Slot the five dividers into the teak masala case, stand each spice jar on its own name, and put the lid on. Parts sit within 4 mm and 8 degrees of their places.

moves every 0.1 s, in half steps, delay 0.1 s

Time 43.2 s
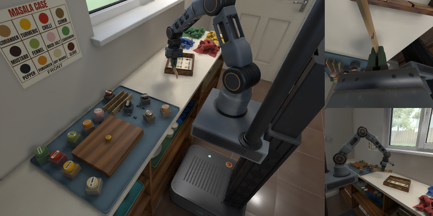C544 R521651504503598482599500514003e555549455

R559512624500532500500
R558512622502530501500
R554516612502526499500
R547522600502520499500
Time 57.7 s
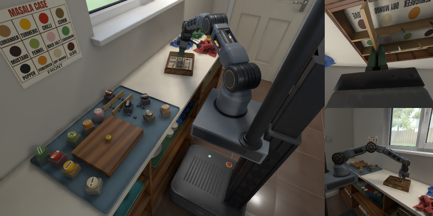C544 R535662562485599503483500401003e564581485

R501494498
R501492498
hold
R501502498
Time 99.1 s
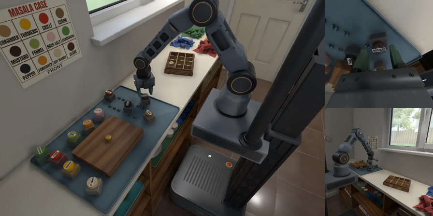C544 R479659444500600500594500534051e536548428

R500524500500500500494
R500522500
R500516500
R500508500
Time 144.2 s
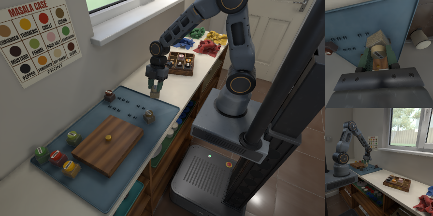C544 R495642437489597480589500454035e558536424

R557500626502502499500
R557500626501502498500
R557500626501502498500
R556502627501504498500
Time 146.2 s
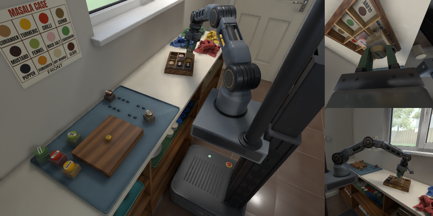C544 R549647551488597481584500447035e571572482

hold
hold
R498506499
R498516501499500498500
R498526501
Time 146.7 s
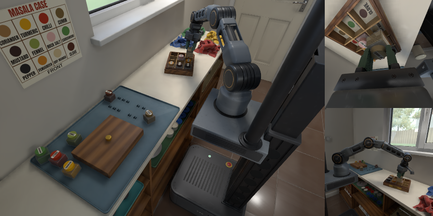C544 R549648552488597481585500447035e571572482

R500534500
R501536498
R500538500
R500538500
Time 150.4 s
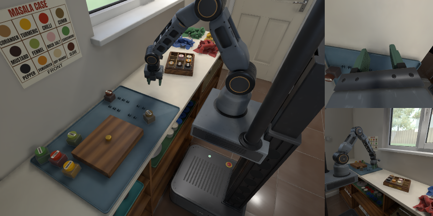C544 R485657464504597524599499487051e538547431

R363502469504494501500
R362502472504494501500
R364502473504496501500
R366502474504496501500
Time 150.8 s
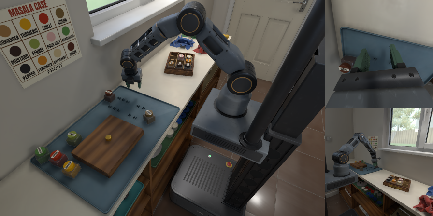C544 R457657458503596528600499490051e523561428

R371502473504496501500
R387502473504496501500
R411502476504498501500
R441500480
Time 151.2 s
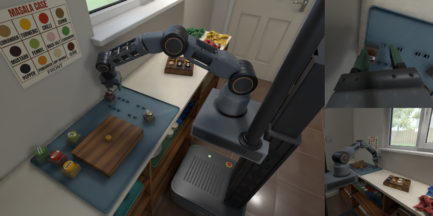C544 R433658452503595531600499492051e511582425

R466502487
R487500494
hold
R499500502
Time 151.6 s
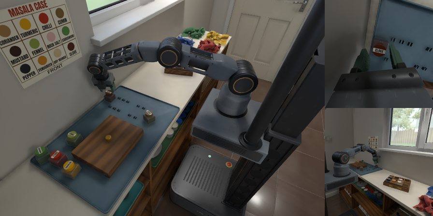C544 R429658450503595531600500492051e509588424

hold
hold
R500506500
R500512500500498500496
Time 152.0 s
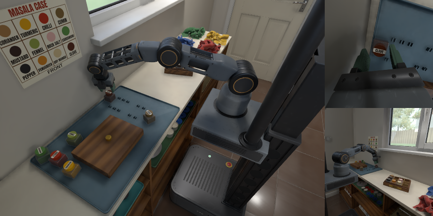C544 R429658450502595531600500493051e509588424

R500522500
R500526500500500500494
R500522500
R500516500
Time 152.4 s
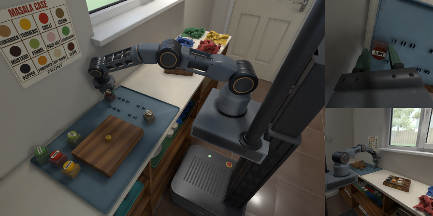C544 R429662450502595531600500493045e508590424

R500508500
R500504500500500500481
hold
hold
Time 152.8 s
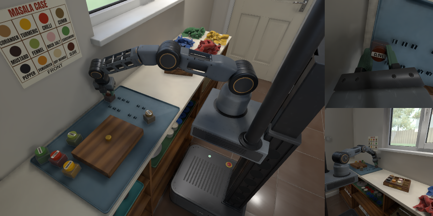C544 R429664450502595531600500493036e508591424

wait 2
R502492499
R507484498
R517468492
R529458485
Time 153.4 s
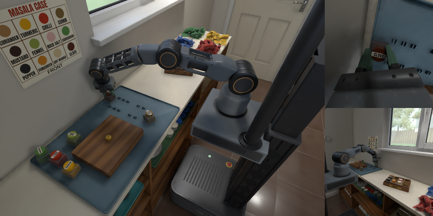C544 R430662450502595531600500493035e509586424

R541446478
R551442479500498500500
R560446492500492500500
R565456512498486499500
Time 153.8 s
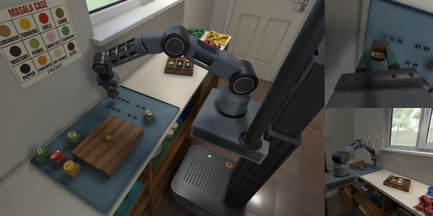C544 R439651446501595531600500495035e517568422

R571468542499478498500
R576478569501468498500
R581484589500462500500
R586488596500458500500
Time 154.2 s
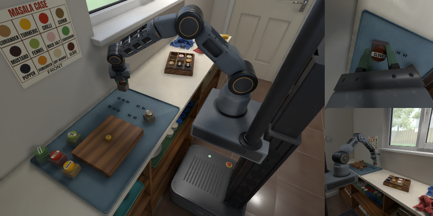C544 R454645456496595531599500514035e530553427

R584490600500458500500
R584492600500458500500
R584494600502456499500
R585494598502456499500
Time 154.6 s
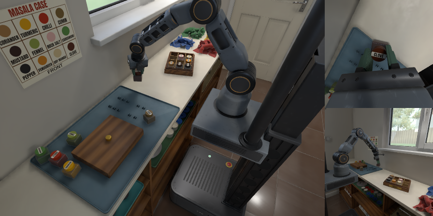C544 R470643474487595528592501540035e540547433

R585496598500456500500
R584498600500456500500
R584498600502456499500
R585498598502456499500
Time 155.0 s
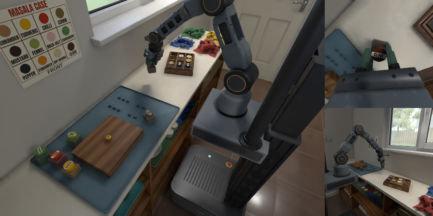C544 R490643497478595522572501569035e553543443

R585498598500456500500
R586500601500456500500
R586500601502454499500
R585502598502454499500
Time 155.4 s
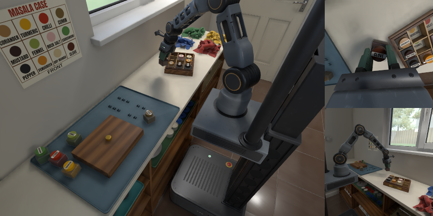C544 R506642515473595515551501586035e558545451

R586502596502456501500
R587504599502456501500
R587506599502456501500
R586508596501456498500
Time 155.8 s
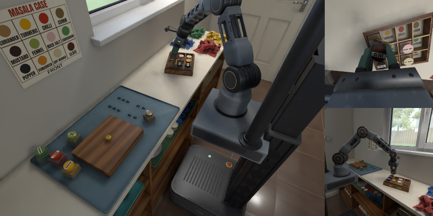C544 R524643536470595506521500598035e565552465

R586508596501458498500
R583510591502460501500
R571512580502468501500
R557512565502476501500
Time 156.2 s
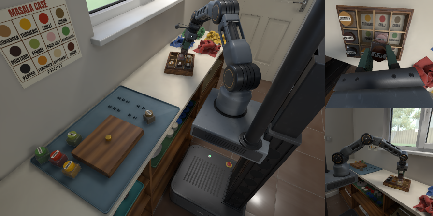C544 R542645556469595496491501600035e572567480

R536510543502486501500
R520508524500492500500
R508502508
R503500503
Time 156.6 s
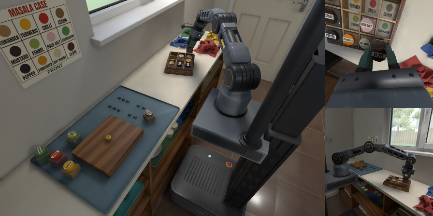C544 R551647566470595492478501598035e576582487

hold
hold
R498506501
R498514501502502499500
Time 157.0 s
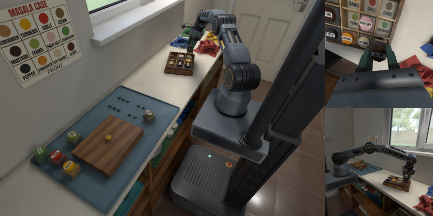C544 R551647566470595493478501598035e576582487

R500526500
R500534500
R500538500
R500538500
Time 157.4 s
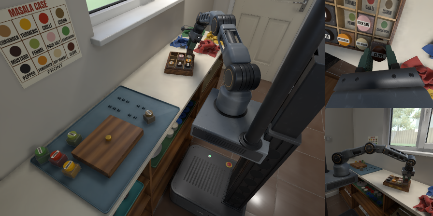C544 R551652566470595494479500598035e575583488

R500538500
R500538500
R500530500
R500518500
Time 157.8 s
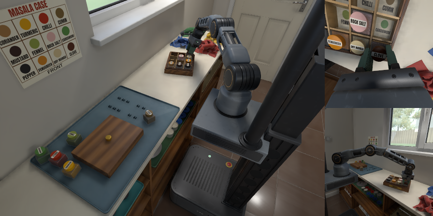C544 R551661566470595494479500598035e575588489

R500510500
R500504500500500500510
R500500500500500500508
hold
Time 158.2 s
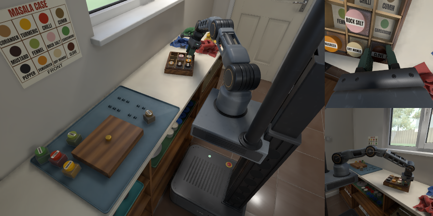C544 R551663566470595494479500598035e575588490

hold
hold
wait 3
R500494500
R502486499500502500500
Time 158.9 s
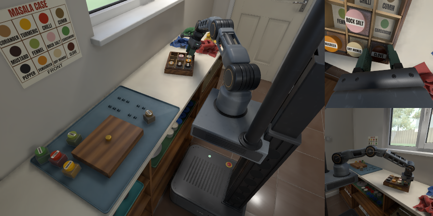C544 R551663566470595494479500598043e575588489

R513476497500508500500
R530470498500518500500
R557468497501536498500
R583472494501552498503
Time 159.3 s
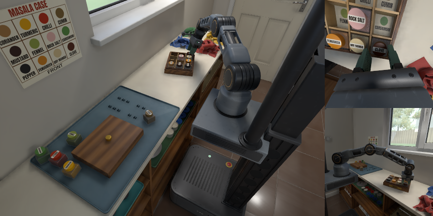C544 R554659566470595496485500599043e577584488

R608478490501566498500
R625484491499576498504
R631486491499580498500
R634488489497582497500
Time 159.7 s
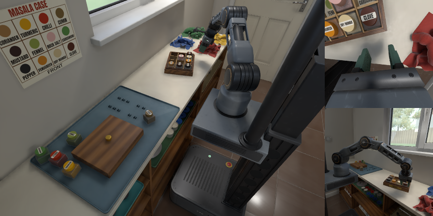C544 R575654564473596509530499595047e586571483

R634492487497582497500
R634496489497582497503
R634496489499582498500
R636496488497582497500
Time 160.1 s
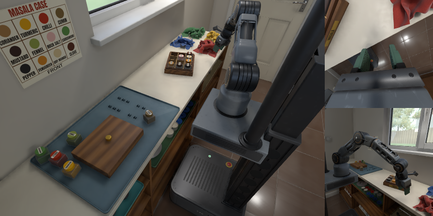C544 R603652562483596521578500562050e596565478

R637496486497582497500
R635500485496582499500
R633500485498580499500
R635502485496582499500
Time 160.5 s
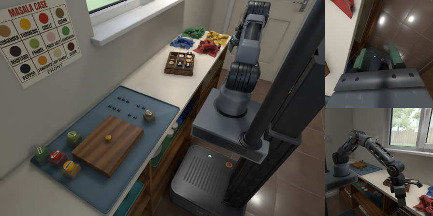C544 R634652558500597525600500500050e608566475

R635506485496582499500
R633508485498580499500
R618506485498574499500
R601506486498562501500
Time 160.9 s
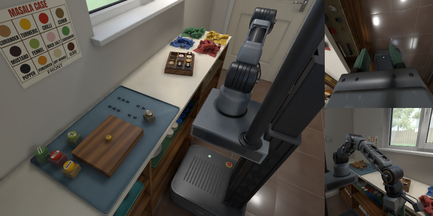C544 R659652556512597520587499451050e616573476

R571504491498544501500
R545504496500528500500
R519500499501514498500
R506500500
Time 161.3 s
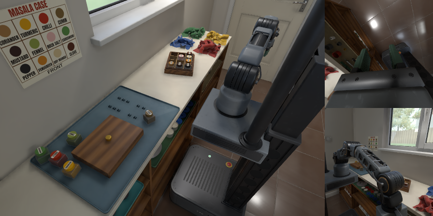C544 R675653553517598514565499424050e623583477

hold
hold
B498500505
B490500518
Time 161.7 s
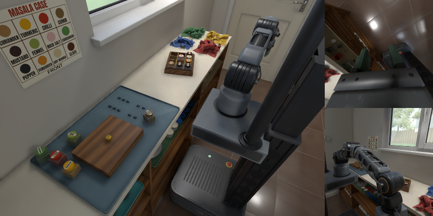C544 R676653553518597513563499423050e624584477

R498500499 B480499536
R500500500 B472499553
R498500501 B467498562
B465498564
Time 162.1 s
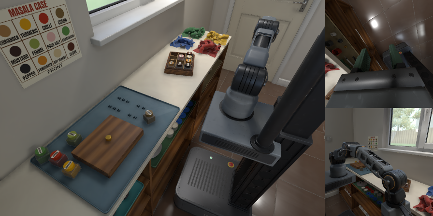C544 R667653558516597515572499430050e623584476

B467498559
B474499546
B484499530
R500500500 B493500512
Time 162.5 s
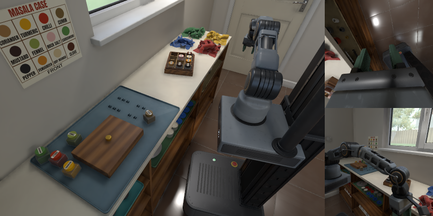C544 R654653562514597518582499443050e623584474

R502500501 B499500507
B500500512
R500500500 B500500525
R498500499 B500500536
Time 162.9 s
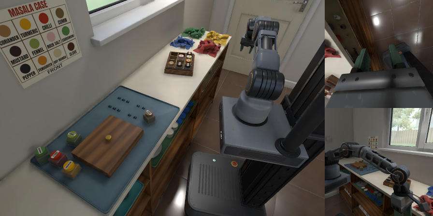C544 R649653563513597518584499445050e623584474

B501500545
R496500501 B500500553
B500500560
B500500567
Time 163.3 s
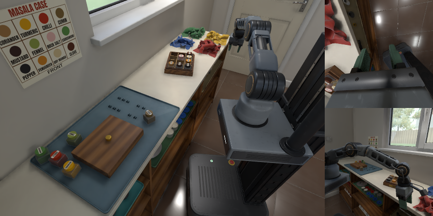C544 R623653566510597520591499459050e610584474

B500500572
R498500499 B500500577
B500500581
R498498499 B500500584
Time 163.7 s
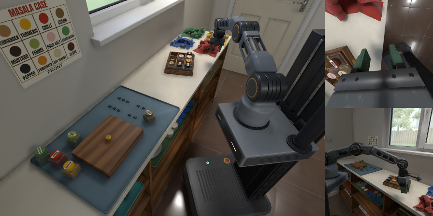C544 R586653563505597522598499480050e594584470

B500500585
B500500585
B500500584
B500500582
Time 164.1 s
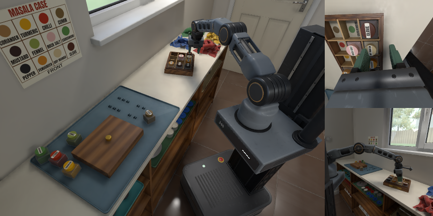C544 R552653552501597522600499502050e581584465

B500500578
B500500574
B500500568
B500500562
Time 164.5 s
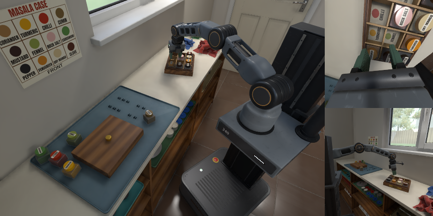C544 R516653531495597522596499526050e564584452

R502500501 B500500554
B500500546
B500500537
R502500501 B500500528
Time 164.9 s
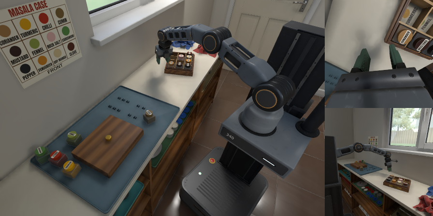C544 R500653517492597521592499538050e559584446

B500500518
R501500502 B500500509
R501500502 B503500503
B509500501
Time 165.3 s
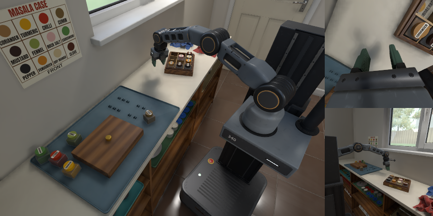C544 R495653512491597521590499543050e556584442

B516500503
B523500505
B531500508
B538500509
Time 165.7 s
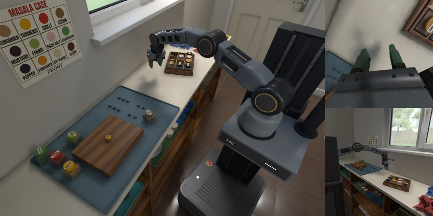C544 R488653504491597520590499544050e549584435

B544500511
B550500513
B556501515
B561501516
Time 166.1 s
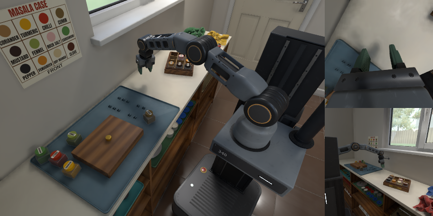C544 R470653484490597520588499547050e535584417

B565501516
B568501515
B571501517
B573501517
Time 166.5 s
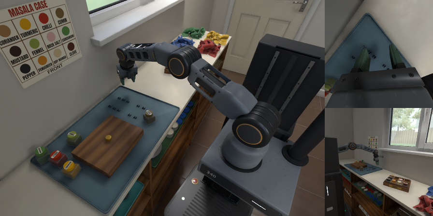C544 R451653459490597520586499551050e520584399

B575501517
B575501518
B575501518
B574501518
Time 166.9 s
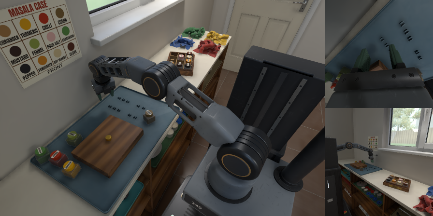C544 R427653427489597519584499555050e500584370

B572501517
B570501517
B567501516
B563501515
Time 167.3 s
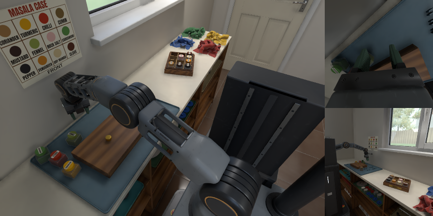C544 R404653391488597519580499559050e478584335

B558501514
B552501513
B547501511
B541500508
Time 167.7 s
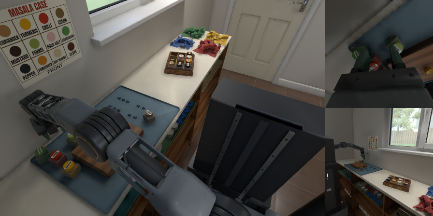C544 R389653366487597518578499563050e465584313

B535500507
B527500506
B520500506
B512500503
